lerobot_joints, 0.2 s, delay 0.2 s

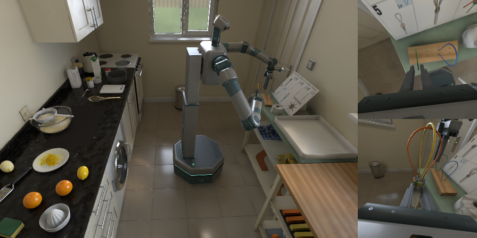R joints 25 50 -59 126 -124 28 -11, 469 -44 15, 33 84 -43, 93 -36 0, 24. L joints 84 29 -96 90 -95 81 49, 646 137 41, 0 0 -100, -23 -97 0, 20. Torso joints 795. Base. Camera -370 -1618 950, 7 81 -58, 100 -8 2
{"right_j1.pos": 24.9, "right_j2.pos": 50.4, "right_j3.pos": -59.0, "right_j4.pos": 126.1, "right_j5.pos": -124.0, "right_j6.pos": 27.8, "right_j7.pos": -10.9, "right_grip.pos": 19, "left_j1.pos": 84.4, "left_j2.pos": 28.7, "left_j3.pos": -96.5, "left_j4.pos": 90.5, "left_j5.pos": -95.2, "left_j6.pos": 80.7, "left_j7.pos": 49.3, "left_grip.pos": 15, "t1.pos": 795.3, "forward.pos": 0.0, "left.pos": 0.0, "turn_left.pos": 0.0}

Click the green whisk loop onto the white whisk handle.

{"right_j1.pos": 24.9, "right_j2.pos": 50.4, "right_j3.pos": -59.0, "right_j4.pos": 126.1, "right_j5.pos": -124.1, "right_j6.pos": 27.8, "right_j7.pos": -10.9, "right_grip.pos": 11, "left_j1.pos": 84.4, "left_j2.pos": 28.7, "left_j3.pos": -96.5, "left_j4.pos": 90.5, "left_j5.pos": -95.2, "left_j6.pos": 80.8, "left_j7.pos": 49.3, "left_grip.pos": 0, "t1.pos": 795.3, "forward.pos": 0.0, "left.pos": 0.0, "turn_left.pos": 0.0}
